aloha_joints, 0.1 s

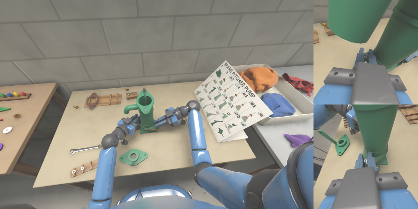R joints 5 11 98 66 -108 -77, 479 -53 77, -9 88 -46, 100 10 0, 15. L joints -8 -10 117 37 -45 -38, 537 58 77, 77 -54 -34, -57 -82 0, 14. Torso joints 516. Base. Camera 106 -9 716, 63 -7 -78, -11 -99 0
[-0.132, -0.176, 2.043, 0.650, -0.794, -0.662, 0.15, 0.081, 0.200, 1.707, 1.154, -1.879, -1.343, 0.15, 0.516, 0.000, 0.000, 0.000]

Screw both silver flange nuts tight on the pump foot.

[-0.090, -0.151, 2.021, 0.751, -0.872, -0.762, 0.10, 0.084, 0.166, 1.757, 1.135, -1.831, -1.301, 0.10, 0.515, 0.000, 0.000, 0.000]
